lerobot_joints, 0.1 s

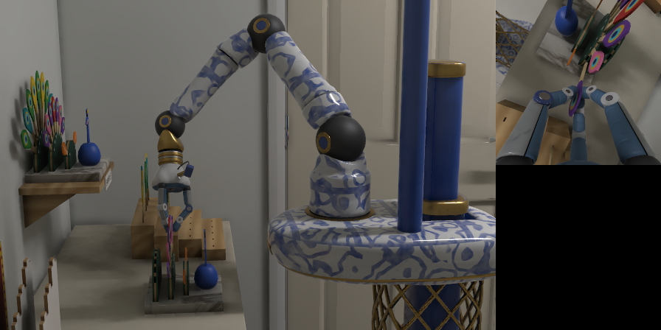R joints 58 41 44 113 -3 44 -19, 451 -57 905, 0 45 -89, 100 1 1, 0, tips 0 -8 146, 5 4 146, -5 4 146. Torso joints 552. Base. Camera 385 1615 1394, -7 -98 -20, -100 7 -1
{"j1.pos": 57.9, "j2.pos": 41.2, "j3.pos": 43.5, "j4.pos": 112.9, "j5.pos": -2.7, "j6.pos": 44.4, "j7.pos": -18.5, "grip.pos": 0, "thumb_x.pos": 0.0, "thumb_y.pos": -8.0, "thumb_z.pos": 145.8, "index_x.pos": 4.5, "index_y.pos": 4.3, "index_z.pos": 145.5, "middle_x.pos": -5.0, "middle_y.pos": 4.3, "middle_z.pos": 145.8, "t1.pos": 552.3, "forward.pos": 0.0, "left.pos": 0.0, "turn_left.pos": 0.0}

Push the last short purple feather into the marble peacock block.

{"j1.pos": 57.8, "j2.pos": 41.5, "j3.pos": 43.5, "j4.pos": 113.0, "j5.pos": -2.6, "j6.pos": 43.8, "j7.pos": -18.5, "grip.pos": 32, "thumb_x.pos": 0.0, "thumb_y.pos": 23.2, "thumb_z.pos": 121.6, "index_x.pos": -29.8, "index_y.pos": -16.9, "index_z.pos": 107.2, "middle_x.pos": 30.7, "middle_y.pos": -17.8, "middle_z.pos": 106.5, "t1.pos": 552.3, "forward.pos": 0.0, "left.pos": 0.0, "turn_left.pos": 0.0}
